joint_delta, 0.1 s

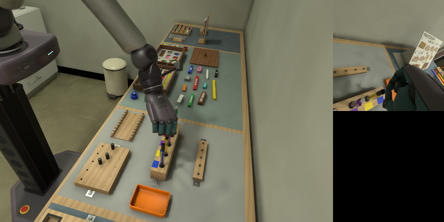R joints 3 52 2 87 113 -29 -79, 657 -81 165, 0 0 -100, 70 -72 0, 0, tips 17 40 106, 19 51 108, 6 44 72, -10 40 64, -21 39 58. Torso joints 823. Base. Camera 752 -544 649, -16 75 -64, 97 25 5

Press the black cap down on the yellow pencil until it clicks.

R496509498495497501507501t500502499i500497498m500500497r500500497l500499499 B500500500
